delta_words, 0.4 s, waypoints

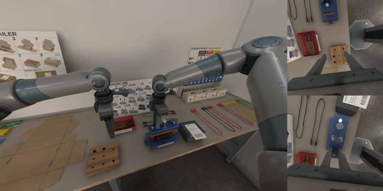R 74 430 399, 0 100 0, 31 0 -95, 25. L -155 379 327, 0 100 0, 29 0 -96, 76. Base. Camera 1377, 0 50 86, 100 0 0

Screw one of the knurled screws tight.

R left 1 down 1 ccw 47 open 10 L right 0 B500500500
